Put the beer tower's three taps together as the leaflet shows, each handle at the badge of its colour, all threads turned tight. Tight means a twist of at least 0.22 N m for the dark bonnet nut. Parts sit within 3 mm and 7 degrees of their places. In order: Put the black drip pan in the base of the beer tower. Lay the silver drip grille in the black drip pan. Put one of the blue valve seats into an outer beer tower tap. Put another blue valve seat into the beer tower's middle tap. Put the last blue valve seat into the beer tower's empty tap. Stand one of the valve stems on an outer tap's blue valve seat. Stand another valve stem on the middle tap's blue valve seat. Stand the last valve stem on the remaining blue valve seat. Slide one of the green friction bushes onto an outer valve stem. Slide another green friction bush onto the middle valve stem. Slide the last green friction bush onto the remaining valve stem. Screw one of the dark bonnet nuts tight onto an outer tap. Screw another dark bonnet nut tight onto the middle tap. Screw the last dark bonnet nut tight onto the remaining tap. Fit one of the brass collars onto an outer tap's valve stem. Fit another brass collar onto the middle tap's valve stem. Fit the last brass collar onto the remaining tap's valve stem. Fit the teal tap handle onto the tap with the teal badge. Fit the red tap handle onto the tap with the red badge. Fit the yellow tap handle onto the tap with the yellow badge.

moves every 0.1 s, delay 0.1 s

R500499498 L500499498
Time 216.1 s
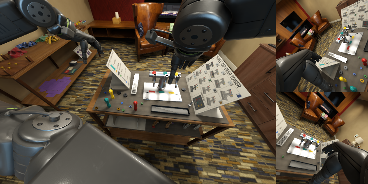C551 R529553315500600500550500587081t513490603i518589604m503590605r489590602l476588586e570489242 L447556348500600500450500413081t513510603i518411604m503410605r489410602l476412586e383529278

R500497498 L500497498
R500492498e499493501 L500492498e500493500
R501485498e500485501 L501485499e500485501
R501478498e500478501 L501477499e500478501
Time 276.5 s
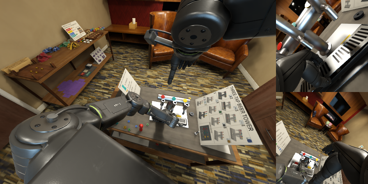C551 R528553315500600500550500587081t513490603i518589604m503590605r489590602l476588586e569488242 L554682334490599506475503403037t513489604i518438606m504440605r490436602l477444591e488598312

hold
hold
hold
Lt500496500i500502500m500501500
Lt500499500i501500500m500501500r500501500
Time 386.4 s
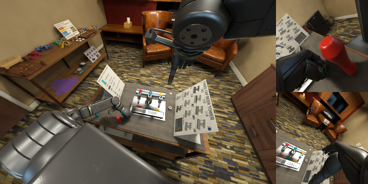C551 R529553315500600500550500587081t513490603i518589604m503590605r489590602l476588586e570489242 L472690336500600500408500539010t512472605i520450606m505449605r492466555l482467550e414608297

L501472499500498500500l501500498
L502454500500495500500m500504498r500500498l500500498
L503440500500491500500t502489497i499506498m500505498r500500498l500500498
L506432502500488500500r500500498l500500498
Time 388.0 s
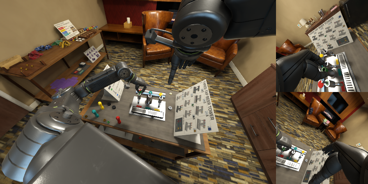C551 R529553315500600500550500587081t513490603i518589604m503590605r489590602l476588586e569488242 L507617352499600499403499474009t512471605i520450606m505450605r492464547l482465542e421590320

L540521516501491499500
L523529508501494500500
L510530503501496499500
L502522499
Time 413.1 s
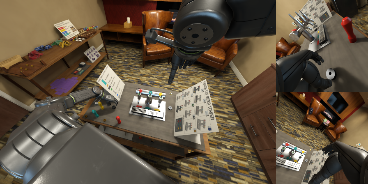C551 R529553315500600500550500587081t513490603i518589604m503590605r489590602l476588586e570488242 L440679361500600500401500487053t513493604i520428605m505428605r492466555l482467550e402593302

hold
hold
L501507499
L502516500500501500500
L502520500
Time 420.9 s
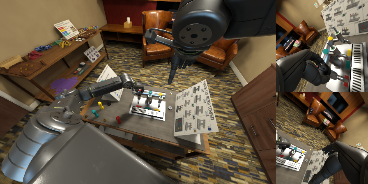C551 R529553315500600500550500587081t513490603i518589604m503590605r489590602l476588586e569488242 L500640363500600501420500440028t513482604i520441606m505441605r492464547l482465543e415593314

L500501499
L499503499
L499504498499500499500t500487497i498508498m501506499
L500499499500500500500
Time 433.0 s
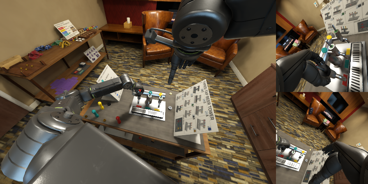C551 R529553315500600500550500587081t513490603i518589604m503590605r489590602l476588586e569488242 L499642363499600500420499440034t513485604i520438606m505439606r492466555l482468550e415594313

Lt500496500i500507500m500500499
Lt500496500i500502500
Lt500495499i499503499m500504499
Lt501483496i498510497m499511497r500500498l500499498
Lt503472490i498516495m499517494l501500498
L500499499500501500500t504469488i498518494m499518493r500500498l501500498
L500499499500506499500t503470489r500500498l501500498
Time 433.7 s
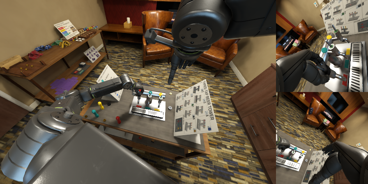C551 R529553315500600500550500587081t513490603i518589604m503590605r489590602l476588586e569488242 L499642363499600500420499440027t512480604i521441605m505441605r492466553l482467548e415594313

L500499499500513499500t503476492i497514496m500514495r500500498
L500499499500518499500t502477493r500500498l500500498
L500499499500519500500t502477493i498513497m501513496r500500498l500500498
L500499499500519500500t501476492i498514496m501513495r500500498
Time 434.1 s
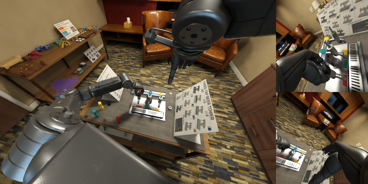C551 R529553315500600500550500587081t513490603i518589604m503590605r489590602l476588586e569488242 L499642363500600499411500454027t514481604i520441605m504441605r492466551l483467546e415592315

L500499499500519500500t501472490i498516495m500515494r500500498l500500498e504494507
L500499499500519499500t500477493i498514497m500512496r500499498l500499498
L500499499500519499500
L501499498501520500500t500474491i498515496m500514495r500499499
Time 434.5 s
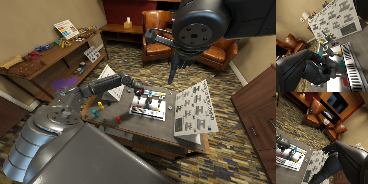C551 R529553315500600500550500587081t513490603i518589604m503590605r489590602l476588586e569488242 L499642363500600499403500476027t514481604i520441606m505441605r492466548l482466544e416591317

L501499498501521500500t499477493i498514496m500512496r500499499l500499499
L500499499500521500500
L500499499500521500500
L500499499500522500500t500475492m500513495r499499499
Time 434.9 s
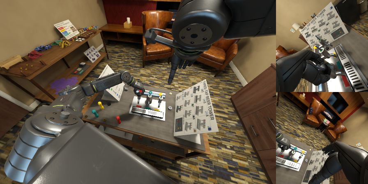C551 R529553315500600500550500587081t513490603i518589604m503590605r489590602l476588586e569488242 L499642363500600500400500502027t513481604i521442606m505441606r492465547l482465543e420591319

L500499499500522500500t500476492
L500499499500520500500t501474491i497515495m500514494
L501499499500518500500t502471489i497517495m500516494
L501499499500513500500t502468487i497518494m500517493
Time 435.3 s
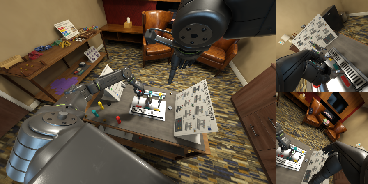C551 R529553315500600500550500587081t513490603i518589604m503590605r489590602l476588586e569488242 L499642363501600500404501528026t513481604i520442606m504442605r491464547l482465543e425592321

hold
hold
hold
Lt500476492i498513496m500512495
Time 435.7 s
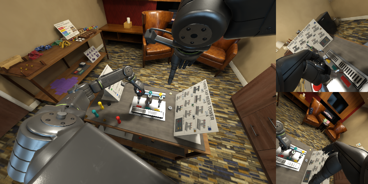C551 R529553315500600500550500587081t513490603i518589604m503590605r489590602l476588586e570488242 L499642363500600499407501536027t513481604i520441606m504442605r491464547l482465543e427592322

Lt500491498i499505499m500505499
Lt500501500i500499500m500499500e500495503
L500499499t500501500i500499500m500499500
Lt500501500i500498500m500498500
Lt500501500i500498500m500498500
Lt500505500i500496500m500495500r500500501l500500501
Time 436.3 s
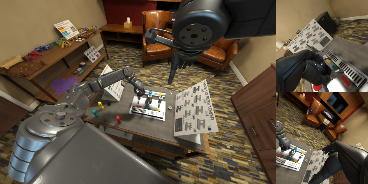C551 R529553315500600500550500587081t513490603i518589604m503590605r489590602l476588586e569488242 L499642363500600499407501536032t514483605i520438606m504439606r491464547l482465543e426590322

Lt499509500i500491500m501491500r500501504l500501503
Lt499510500i500490500m501490500r500501503l501502503
Lr500502505l501501504
Lt500503500r500500503
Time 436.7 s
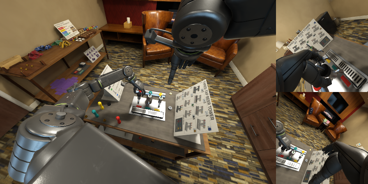C551 R529553315500600500550500587081t513490603i518589604m503590605r489590602l476588586e569488242 L499642363500600499407501536052t513493605i520428606m505429606r491465551l482467546e426590322

Lr500499503l500500502
Lr500500502l500500501
Ll500500501
Ll500500501e500496502
Lr500500501l500500501
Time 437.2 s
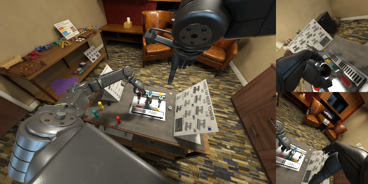C551 R529553315500600500550500587081t513490603i518589604m503590605r489590602l476588586e569488242 L499642363500600499407501536054t513494605i520428606m505428606r491466554l482467548e426590323

L500498498501498501500l500500501
L500499498501487501500r500501501
L500500498501474501500
L500500498501465500500l501500501
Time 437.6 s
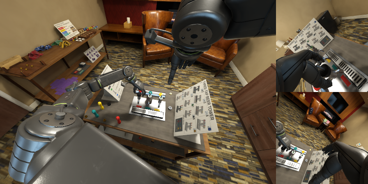C551 R529553315500600500550500587081t513490603i518589604m503590605r489590602l476588586e569488242 L499642363499600500404499527054t513494605i520428606m505428606r491466555l482467549e423589321

L500499498501461500500e479501488
L500499498501461499500
L501499498501461499500
L501499498500461499500
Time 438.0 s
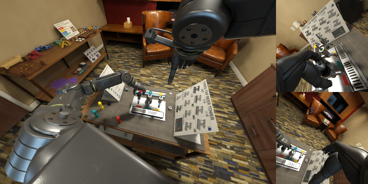C551 R529553315500600500550500587081t513490603i518589604m503590605r489590602l476588586e570488242 L499642363499600501402499480054t513494605i520428606m505428606r491466556l482467550e416589318

L501498498500462499500
L501498499500473499500
L501499499501486499500
hold
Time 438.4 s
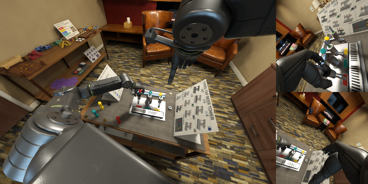C551 R529553315500600500550500587081t513490603i518589604m503590605r489590602l476588586e569488242 L499642363500600500418500443054t513494605i520428606m505428606r491466556l482467550e414591315

hold
hold
Lt500498500m500502500
Lt500495500i500503500m500505500
Lm500505500
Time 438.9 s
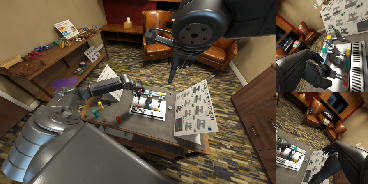C551 R529553315500600500550500587081t513490603i518589604m503590605r489590602l476588586e570488242 L499642363500600501419500441051t513492605i520428606m505430606r491466556l482467550e414591315

Lt500496500m500506500
Lt500496500i500503500m500506500
Lt500496500i500504500m500506500
Lt500496500i500504500m500506500
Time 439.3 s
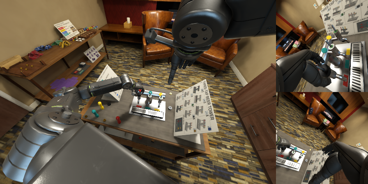C551 R529553315500600500550500587081t513490603i518589604m503590605r489590602l476588586e570488242 L499642363500600501419500441040t513487605i520432606m505437606r491466556l482467550e414591315

Lt500496500i500506500m500506500
Lt500496500i500506500m500506500
Lt500496500i500507499m500501499
Lt499498500i500507500
